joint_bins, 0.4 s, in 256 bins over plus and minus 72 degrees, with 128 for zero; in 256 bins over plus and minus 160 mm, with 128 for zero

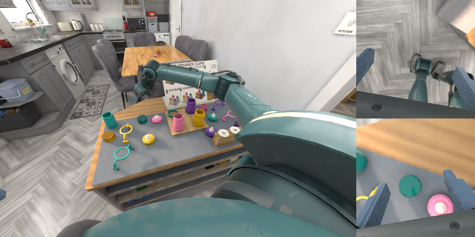R joints 81 43 -78 79 68 -64 27, 657 -251 170, 54 11 -83, 18 -98 -1, 76. L joints 108 61 -102 111 -80 91 -125, 419 279 199, -1 1 -100, 11 -99 -1, 110. Torso joints 297. Base. Head -38 41. Camera 95 -52 513, 59 -47 -66, -62 -78 0

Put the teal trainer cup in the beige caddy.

127 103 126 109 118 134 133 176 128 128 128 128 128 128 128 255 128 128 128 128 128 128
